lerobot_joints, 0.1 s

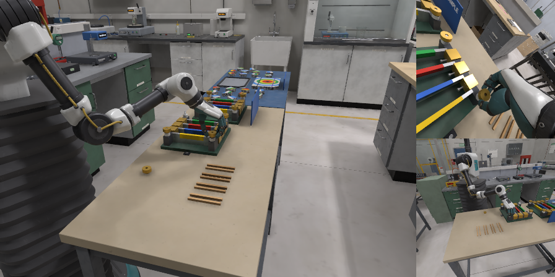R joints 15 12 93 -8 -76 33, 514 -355 934, 0 0 -100, 84 -54 0, 23, tips 15 29 124, 22 68 125, 4 67 125, -12 62 122, -27 64 109. Torso joints 459. Base. Camera -176 -1062 1381, 62 66 -43, 72 -69 -1
{"j1.pos": 15.2, "j2.pos": 11.6, "j3.pos": 92.5, "j4.pos": -8.1, "j5.pos": -76.1, "j6.pos": 32.6, "grip.pos": 24, "thumb_x.pos": 15.1, "thumb_y.pos": 29.2, "thumb_z.pos": 124.0, "index_x.pos": 21.7, "index_y.pos": 68.5, "index_z.pos": 125.3, "middle_x.pos": 3.7, "middle_y.pos": 66.6, "middle_z.pos": 125.2, "ring_x.pos": -12.3, "ring_y.pos": 62.2, "ring_z.pos": 121.7, "little_x.pos": -27.4, "little_y.pos": 64.3, "little_z.pos": 109.4, "t1.pos": 459.0, "forward.pos": 0.0, "left.pos": 0.0, "turn_left.pos": 0.0}

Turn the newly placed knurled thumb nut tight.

{"j1.pos": 20.8, "j2.pos": 5.4, "j3.pos": 83.3, "j4.pos": -26.4, "j5.pos": -83.7, "j6.pos": 56.5, "grip.pos": 9, "thumb_x.pos": 17.1, "thumb_y.pos": 44.1, "thumb_z.pos": 120.0, "index_x.pos": 20.8, "index_y.pos": 59.3, "index_z.pos": 123.2, "middle_x.pos": 4.1, "middle_y.pos": 62.3, "middle_z.pos": 123.7, "ring_x.pos": -12.3, "ring_y.pos": 61.6, "ring_z.pos": 121.7, "little_x.pos": -27.4, "little_y.pos": 64.1, "little_z.pos": 108.7, "t1.pos": 459.0, "forward.pos": 0.1, "left.pos": 0.1, "turn_left.pos": 0.0}
